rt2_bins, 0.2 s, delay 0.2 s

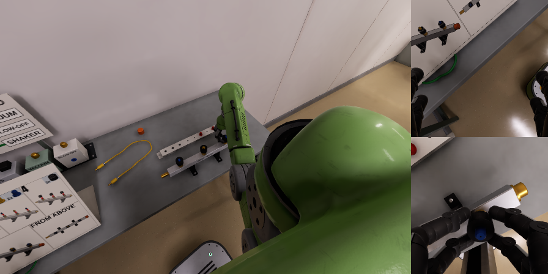R 430 -418 110, 0 0 -100, -57 -82 0, 20, tips 18 -17 146, 18 18 146, -18 16 147, -18 -14 146. L 347 431 109, 50 -35 -79, -73 -66 -18, 126, tips 18 74 147, 18 -74 147, -18 -74 147, -18 74 147. Base. Head -37 52. Camera 92 -45 747, 49 -37 -79, -60 -80 0

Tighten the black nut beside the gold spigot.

0 128 128 128 128 128 207 214 128 128 128 128 128 128 128 128 128 128 127 128 128 128 128 128 128 128 0 128 128 128 128 128 128 128 128 128 128 128 128 128 128 128 128 128
